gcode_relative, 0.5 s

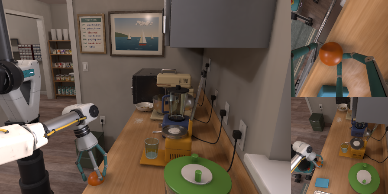R 437 -159 20, 30 -2 -95, 95 -7 30, 56, tips 0 -78 200, 12 6 199, -11 6 199. Camera 689 -831 571, -9 96 -27, 100 9 0

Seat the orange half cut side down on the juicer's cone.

G91 G1 X0.0 Y0.0 Z0.0 A0.0 B0.0 C0.0 S32.2
M100 (thumb) 0.0 30.6 0.8
M100 (index) -0.9 1.6 0.1
M100 (middle) -1.0 -0.1 0.9
